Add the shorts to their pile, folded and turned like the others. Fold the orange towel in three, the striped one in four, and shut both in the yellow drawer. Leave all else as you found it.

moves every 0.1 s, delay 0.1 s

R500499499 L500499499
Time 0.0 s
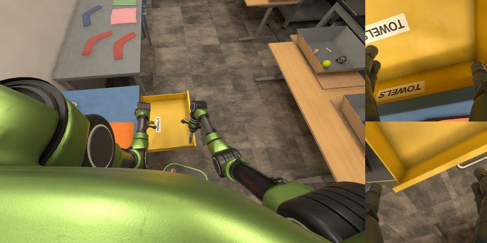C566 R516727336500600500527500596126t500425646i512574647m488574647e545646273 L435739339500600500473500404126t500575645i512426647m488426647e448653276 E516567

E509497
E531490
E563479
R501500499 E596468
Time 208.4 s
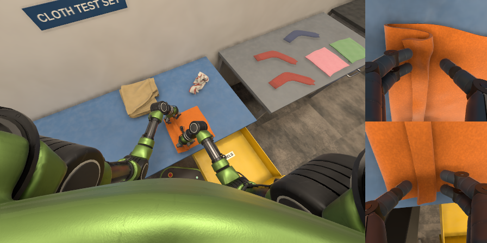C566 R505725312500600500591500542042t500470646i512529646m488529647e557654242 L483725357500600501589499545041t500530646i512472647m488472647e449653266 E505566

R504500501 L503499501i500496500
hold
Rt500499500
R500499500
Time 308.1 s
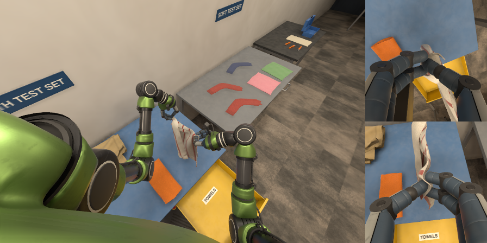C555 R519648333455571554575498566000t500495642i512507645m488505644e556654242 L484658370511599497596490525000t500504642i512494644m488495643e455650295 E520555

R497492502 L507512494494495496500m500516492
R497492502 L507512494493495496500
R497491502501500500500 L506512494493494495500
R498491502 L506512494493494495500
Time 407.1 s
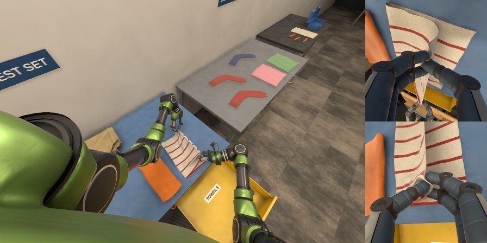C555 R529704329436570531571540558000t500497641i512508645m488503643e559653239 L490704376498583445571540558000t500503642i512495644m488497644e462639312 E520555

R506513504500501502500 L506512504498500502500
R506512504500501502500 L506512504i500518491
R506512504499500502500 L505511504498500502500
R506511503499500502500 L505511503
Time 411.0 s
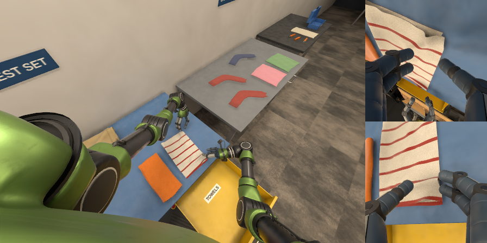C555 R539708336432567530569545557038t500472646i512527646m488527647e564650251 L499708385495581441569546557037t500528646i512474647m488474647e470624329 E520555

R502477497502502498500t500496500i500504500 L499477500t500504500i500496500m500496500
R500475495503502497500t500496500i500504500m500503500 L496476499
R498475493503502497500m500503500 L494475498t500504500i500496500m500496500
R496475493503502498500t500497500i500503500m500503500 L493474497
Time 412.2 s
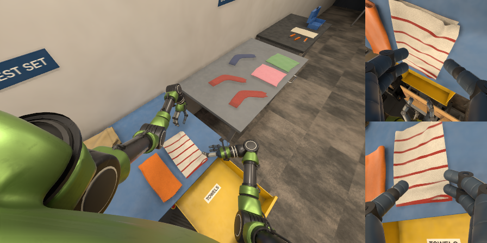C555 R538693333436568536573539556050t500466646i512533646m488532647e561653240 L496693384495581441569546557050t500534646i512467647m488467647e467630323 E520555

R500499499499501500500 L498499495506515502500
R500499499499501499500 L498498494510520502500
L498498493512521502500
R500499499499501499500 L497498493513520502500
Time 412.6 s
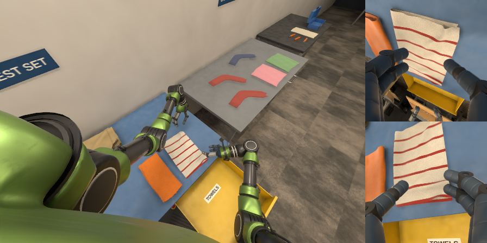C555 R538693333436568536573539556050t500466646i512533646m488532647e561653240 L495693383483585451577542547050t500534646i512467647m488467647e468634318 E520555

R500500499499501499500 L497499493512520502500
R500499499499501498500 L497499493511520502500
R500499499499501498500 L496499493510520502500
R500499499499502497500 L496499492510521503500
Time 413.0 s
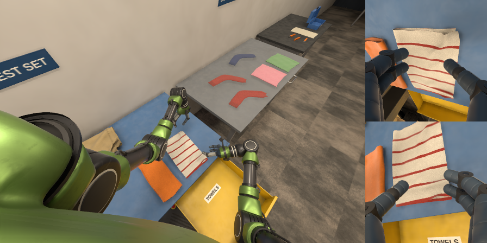C555 R538693333438570536575539554050t500466646i512533646m488532647e561653240 L494693382472590467586539534050t500534646i512467647m488467647e468639311 E520555

R499499499498502497500m500501500 L495499492510522503500
R499499499498503497500 L495499491509522504500
R499499500498503497500 L495499491509522504500
R499499500497503497500 L495500491508522504500
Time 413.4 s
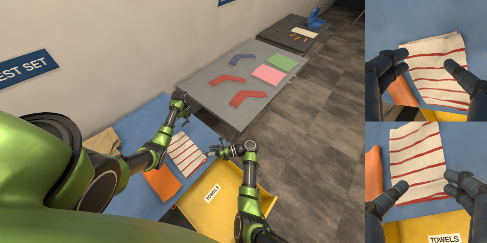C555 R538693333441573536577537551050t500466646i512533646m488533647e560653239 L492693380463592486591539516050t500534646i512467647m488467647e467643304 E520555

R499499500497503496500 L495500491508522504500
R499499500497504496500 L494500490507522505500
R499499500497504496500 L494500490507522505500
R499499500496504496500 L494500490506522505500
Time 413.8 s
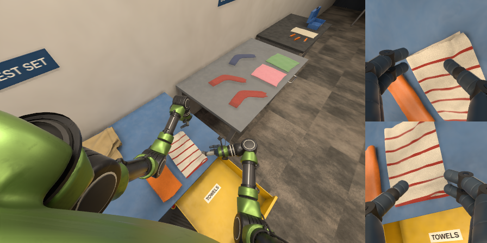C555 R538693333446576535581536547050t500466646i512533646m488533647e560653238 L490693377457590504590543497050t500534646i512467647m488467647e466647296 E520555

R499499500496505496500 L493500489506522505500
R499500500496505495500 L493500489505523506500
R499499501496506495500i500501500 L493500489505523506500i500499500m500499500
R499499501495506495500 L493501489505523506500
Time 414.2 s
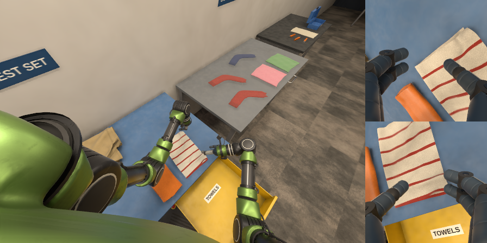C555 R538693334452581534585533541050t500466646i512533646m488533647e559653237 L488693375455587521584549477050t500534646i512467647m488467647e464650289 E520555

R499499502495507495500 L492501489505522506500
R498499502495507495500 L492501489504522506500
R498500503495507495500 L492500488504523506500
R498500503494508496500 L493501488503523506500
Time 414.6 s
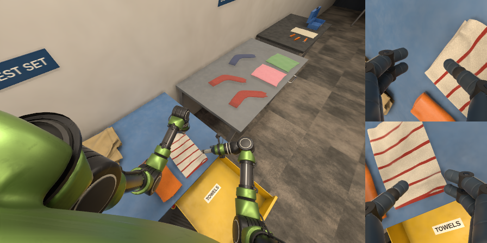C555 R538693335459585533590531532050t500466646i512534646m488533647e559653237 L486694372457582536573556460051t500534646i512466647m488466647e461652281 E520555

R498500504494508496500 L493501488503523507500
R497499504494509496500 L493501488502523507500
R497500505494509495500t500499500m500501500 L492501488502523507500t500501500
R497500505493510495500 L492501487502522507500
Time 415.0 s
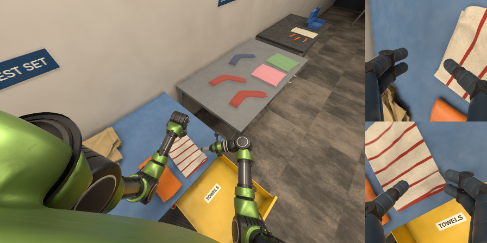C555 R537694336466589530594528521051t500466646i512534646m488533647e558653238 L484694369462578549555562444051t500534646i512466647m488466647e458654274 E520555

R497500506493510496500 L492500488502522506500
R497500506493510496500 L492501488501522506500
R497501507493511496500 L492501488501522507500
R496501507493511496500 L493501487501523507500
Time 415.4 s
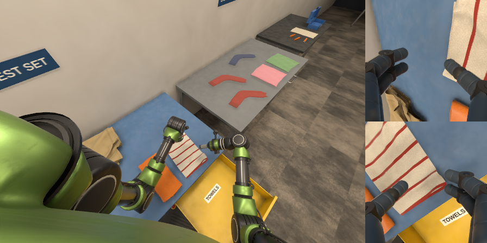C555 R537694338474593526597525508051t500465646i512534646m488534647e558653240 L481694365471575559535566434052t500535646i512466647m488466647e454654267 E520555

R496501508493512497500 L493502486501523508500
R496501508493512497500 L493502486500523507500
R496501508494511497500 L494502486500522507500
R497501505496508498500 L496501490500515505500
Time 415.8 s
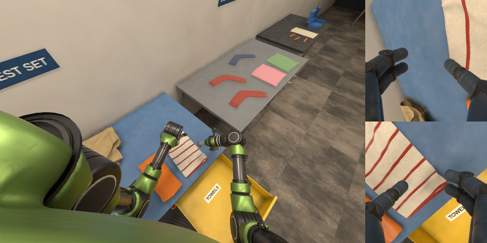C555 R538699343481596521598521493051t500465646i512534646m488534647e560657244 L482700363481573566512568428052t500535646i512466647m488466647e454659261 E520555

L498500493500508503500
L499499497500503501500
hold
hold
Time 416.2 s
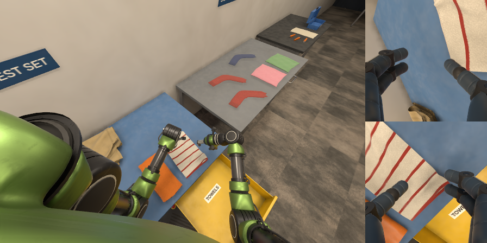C555 R538700344482596520597520489051t500465646i512534646m488534647e560657244 L482700361484572567505569427052t500535646i512466647m488466647e453659259 E520555

hold
R498500502498504499500 L498501494500507502500
R496501505495508499500i500501500 L497502489499514504500i500499500m500499500
R494502508494511498500 L496503485499520506500
R494503509493512498500 L497502484499522507500
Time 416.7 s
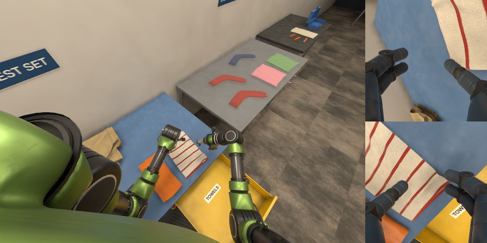C555 R534695343484597518597519483052t500465646i512534646m488534647e557652244 L478696358488572568497568427052t500535646i512466647m488466647e449654255 E520555

R493503509494512498500 L497503483499523507500
R493504508494512499500 L498503483499523507500
R493503508494512499500 L499504484498523507500
R492503508495512499500 L500503485498522508500
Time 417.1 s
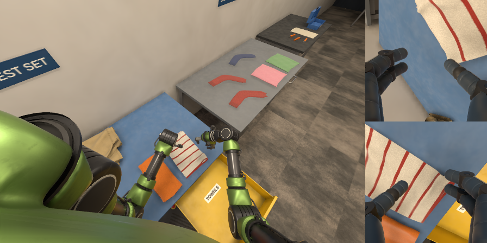C555 R535701348488598513594515470052t500465646i512534646m488534647e559656249 L481702354500573568473566430052t500535646i512466647m488466647e449658250 E520555

R492504508495512499500 L501504486498523508500
R491504507495512500500 L502504486498523508500
R491505507495511500500 L503504487498523507500
R491504507495511500500t500499500m500501500 L504504488498523507500t500501500
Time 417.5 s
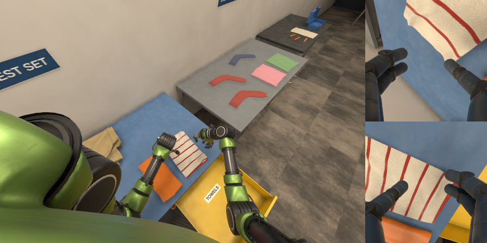C555 R533703350490599508589512456052t500465646i512534646m488534647e558655252 L481703350511575565450561438052t500535646i512466647m488466647e447657246 E520555

R491505506496510500500 L504503490498522507500
R490504505496510500500 L504504491498522507500
R490505505496509500500 L505504492499522507500
R490505505496509500500 L505504493499522508500
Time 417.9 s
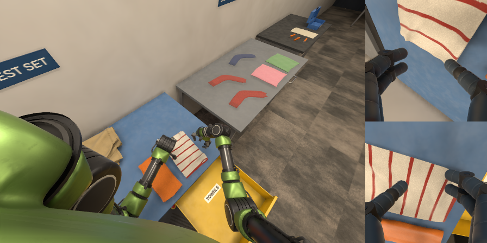C555 R530705352491600503583510446053t500464646i512534646m488534647e557654255 L483705347521578559432555452053t500536646i512466647m488466647e446657244 E520555

R490506504496508500500 L505504493498522508500
R490506503496508500500 L506504493498522508500
R490505503497508500500 L506504493498523508500
R490505503497508500500 L506504493498523509500
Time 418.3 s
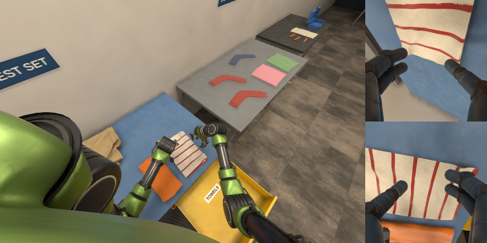C555 R526707354491600499578507438053t500464646i512534646m488534647e555653258 L485706345528581551417547470053t500536646i512466647m488466647e446657244 E520555

R490505502497507500500 L506504493498523509500
R490505502497506500500 L506504494498522508500
R491505501498506500500 L505503494499522508500
R491505501498506500500i500501500 L505503494499522509500i500499500m500499500
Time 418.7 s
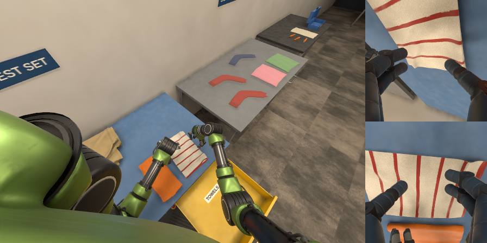C555 R523709355491600496573504432053t500464646i512534646m488534647e554653260 L487708342532585541408539492053t500536646i512466647m488466647e446657244 E520555

R491505500498505501500 L505503494499522509500
R491504500498505501500 L506504494498522510500
R492504500498504500500 L506504495498522510500
R493504500498504500500 L506504495498522510500
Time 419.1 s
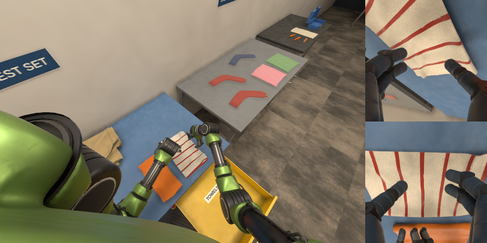C555 R520710355490599494568503427053t500464646i512535646m488534647e553652261 L488709341532589531405529515054t500536646i512465647m488465647e445657245 E520555

R493504500 L505503495499521509500
R494503499499503500500 L505503495499521509500
R494503499499503500500 L505503495499521510500
R495502499 L505503495499522511500
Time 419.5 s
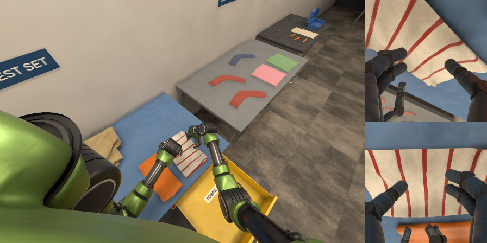C555 R518712355490599493566501425053t500464646i512535646m488534647e552652261 L490711339529593522409519537054t500536646i512465647m488465647e445657246 E520555

R495502499499502500500 L505503495499522511500
R496502499t500499500m500501500 L504503496499521511500t500501500
R497501499499501500500 L504502496499521511500
R498501499 L505502496499521511500
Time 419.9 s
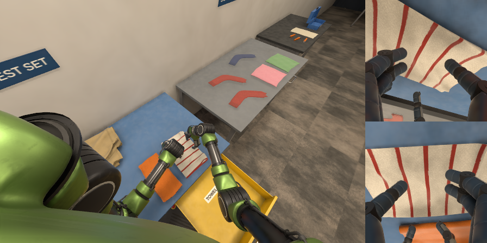C555 R516713356490599492564500423054t500464646i512535646m488535647e551651262 L491712338521597515419509558054t500536646i512465647m488465647e445657248 E520555

R498500499500501501500 L505502496499521511500
L504502496499519510500
R499500499500501500500 L502501497499513507500
hold
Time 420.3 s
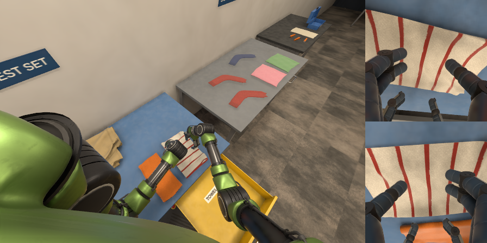C555 R516713356489599492564500423054t500464646i512535646m488535647e551651262 L492713337512599509434501575054t500536646i512465647m488465647e445657250 E520555

hold
L501500499500501501500
R501499499
hold
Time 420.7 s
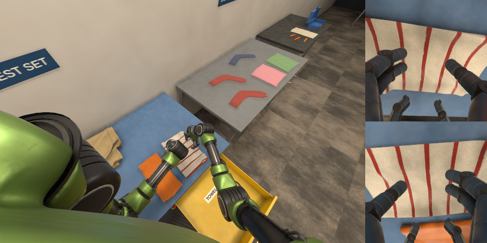C555 R515713356490599491563500422054t500464646i512535646m488535647e551651262 L493713337510599508437500577054t500536646i512465647m488465647e445658250 E520555

L500499499
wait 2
R500501498 L500501499
R500504498 L500504499
R500506498 L501507499
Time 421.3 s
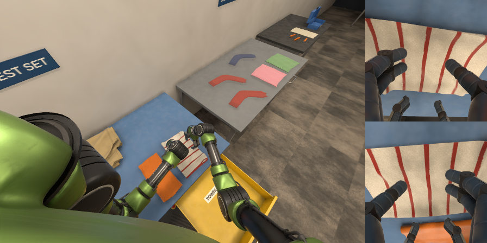C555 R516713356490599492563500422054t500464646i512535646m488535647e551651262 L493713337510599508437500577054t500536646i512465647m488465647e445658250 E520555

R501508498501500500500 L501508499
R501509498 L501509499
R501510498501500499500 L501510498
R501511498 L501510499499500501500
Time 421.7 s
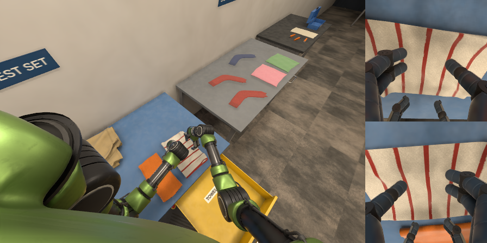C555 R516716355490599492563500422054t500464646i512535646m488535647e551651262 L493716337510599508437500577054t500536646i512465647m488465647e445658250 E520555

R501511498 L501511499
R501511498 L501511499
R501511498501499499500 L501511499
R501510498 L501510499
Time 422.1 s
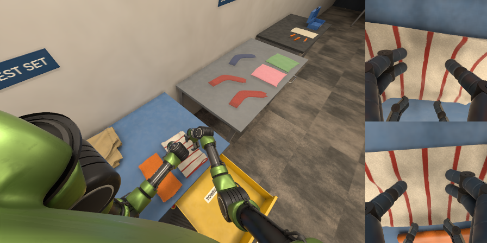C555 R516720355491599492563500423054t500464646i512535646m488535647e551651262 L493720336509599507437500577054t500536646i512465647m488465647e446658251 E520555

R500509498 L501509499500500501500
R500508498 L501508499
R500506498 L501507499
R501504498
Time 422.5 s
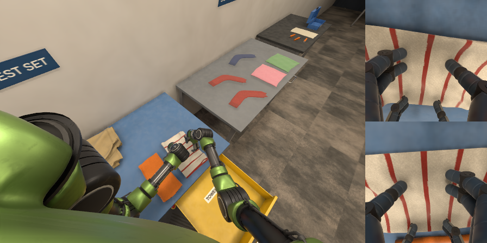C555 R516723355492599493564500423054t500464646i512535646m488535647e551651262 L493723336508599507437500577054t500536646i512465647m488465647e446658252 E520555

L500502499
hold
R500500499
hold
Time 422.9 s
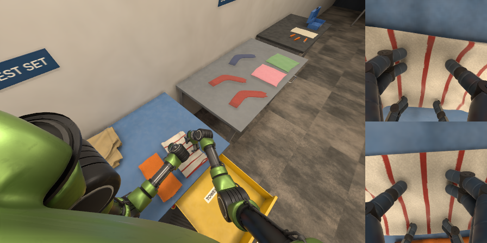C555 R516724354491599493564500423054t500464646i512535646m488535647e551651262 L493724336508599507437500577054t500536646i512465647m488465647e446658252 E520555

hold
R500500499 L500500499
R500501499 L500501499
R500503499
R500504499 L501502499
R500504499 L501502499
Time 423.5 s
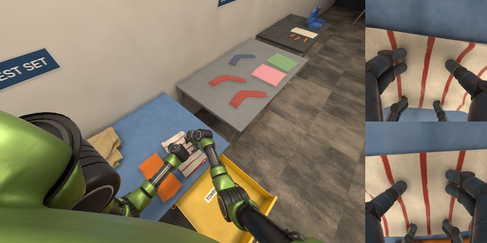C555 R516725354491599493564500423054t500464646i512535646m488535647e551651262 L493725336508599507437500577054t500536646i512465647m488465647e446658252 E520555

R500504499 L501502499
R500504498 L501502499
R500504498 L501503500
L500503500i500499500
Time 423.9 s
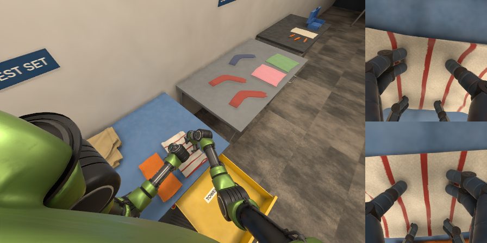C555 R516726355492599493564500423055t500464646i512536646m488535647e551651263 L493725337508599507437500577054t500536646i512466647m488465647e447658252 E520555

L500503500
R500503498i500499501
Ri500499502
Li500498501
L500501499
R501503498
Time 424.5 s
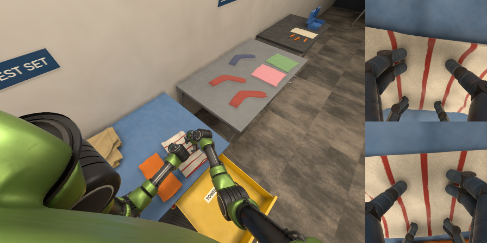C555 R516725355492599493564499423055t500464646i512536647m488535647e551651264 L494726337509599507437500577054t500536646i512465646m488465647e447658253 E520555

L500502499
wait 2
Rt500504500i500497500m500497500 Lt500497500i500501501m500502500
R500503498t500511498i500491499m500492499 Lt500492499i500505500m500506499
Rt500518496i500486498m500486498 Lt500496499i500502500m500503499
Ri500486498 Lt500501500i500501501m500499500
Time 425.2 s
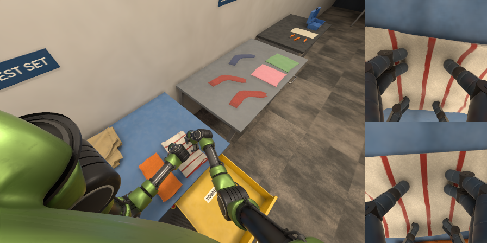C555 R516726355492599493564500423039t500473644i512530646m488529646e551651263 L494726337509599507437500577047t500531645i512467646m488469646e447658253 E520555

Rt500509498m500491499 Lt500499500i500501501m500501500
Rt500503501i500495500 Lt500494499i500504500m500504500
R500502498t500499502i500498501m500498501 Lt500489498i500507500m500508499
Rm500500501 Lt500490498i500508499m500508499
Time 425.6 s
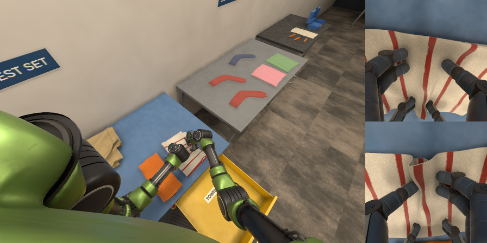C555 R516726355492599493564500423023t500481643i512521644m488520645e551651263 L494726337509599507437500577040t500527644i512469646m488471646e447658253 E520555

R500503498t500498501 Lt500495499i500506500
Lt500498500
Rt500498501i500500502 L499502500t500500501
Ri500501502m500501501 L499503500t500501501i500501501m500500501
Rt500498501
Lt500501501m500499501
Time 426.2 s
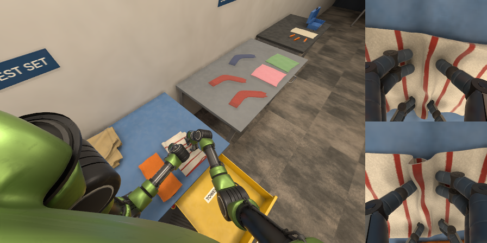C555 R516726355492599493564500423027t500478645i512521645m488522647e551651263 L494726337509599507437500577032t500523645i512473645m488476646e447658253 E520555

Rm500501500 Lt500502501i500500501
Rt500496500i500504501m500504500 Lt500504501i500499501m500497500
Rt500493500i500507501m500507500 L499502499t500506500i500497501m500495500
Rt500492500i500508501m500507500 Lt500506500
R501503498i500509502
Ri500510502m500503500 Li500497502
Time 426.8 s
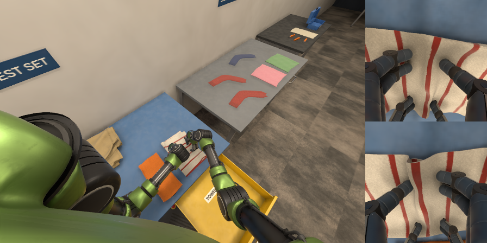C555 R516726355492599493564500423037t500471645i512523645m488527646e551651263 L494726337509599507437500577040t500529645i512473645m488472646e447658253 E520555

Ri500510502m500502500 Li500496502
R501503497i500511503 L500503499
R501503497500500500500t500503500i500501502m500497500 Lt500496500i500500501m500503500
R501504497t500511497i500493500m500491498 Lt500488497i500507499m500509498
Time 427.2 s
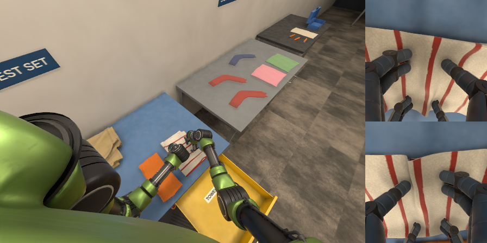C555 R516726355492599493564500423042t500469645i512527645m488529646e551651263 L494726337509599507437500577042t500530645i512472646m488471646e447658253 E520555

Rt500519494i500486497m500484496 L500502499t500481494i500513497m500515496
Rt500520494i500484497m500484496 L499502499t500484495i500513498m500514497
R500502499t500513496 L499502499
R500501499t500503501i500495501m500496500 Lt500499502i500504501m500503501
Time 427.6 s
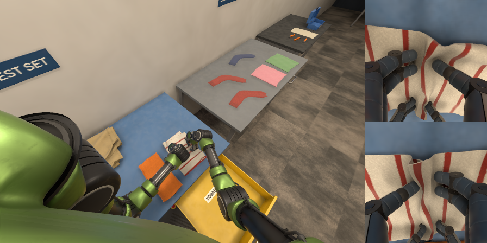C555 R516726355492599493564500423009t500488640i512514642m488514643e551651263 L494726337508599507437500577012t500513640i512483643m488485643e447658253 E520555

R500502498t500498503i500500502m500500502 L500501499t500502503i500500502m500500502
Rt500496504i500502503 L500502499t500504503i500498502m500498502
R500503498t500496503i500503503m500502502 Lt500503502i500498502
hold
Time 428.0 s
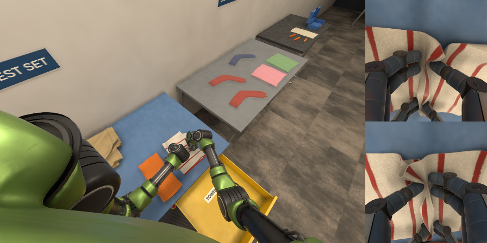C555 R516726355492599494564500423008t500487643i512511643m488513645e551651263 L494726337508599507437500577012t500514643i512486644m488485645e447658253 E520555

Rt500498501 Lt500502501i500497502
Rt500498501m500501501 Lt500502501m500498501
Rt500497501i500504503m500502501 Lt500503501i500496503
Rt500494501i500508503m500505501 Lt500505501i500494503m500495501
Rt500491502i500511503m500508501 L500502499t500508502i500491503m500493501
R500503498t500491502i500512503m500509501 Lt500507501i500490502m500493500
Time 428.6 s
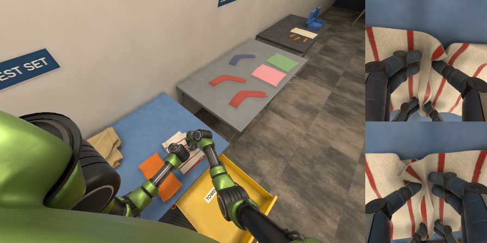C555 R516726355492599494564500423014t500483644i512512644m488516646e551651263 L494726337508599507437500577017t500518644i512486644m488483646e447658253 E520555

Rt500492501i500513503m500508501 Lt500507501i500489503m500493501
Rt500493501i500513503m500506501 Li500489503
Rt500494501i500513503m500505501 Lt500505500i500489503m500498500
Rt500495501i500513503m500504500 Li500489503m500499500
